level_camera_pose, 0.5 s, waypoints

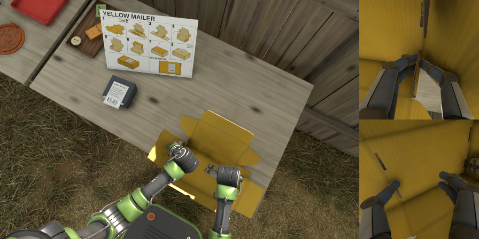R 166 1290 99, -29 92 26, -73 -39 56, 80, tips 0 -49 146, 12 48 147, -12 47 147. L 17 1291 207, 22 97 14, -84 12 53, 0, tips 0 6 144, 12 -8 147, -12 -6 146. Base. Camera 2179, 0 96 27, 100 0 0
R542822275471592526427461556080t500500500i500500500m500500500 L504823302522597514416512553000t500500500i500500500m500500500 B500500500

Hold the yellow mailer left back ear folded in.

R541823274470592526427460556084t500495499 L504829301522597513416512553000t500480489i500520489m500522489
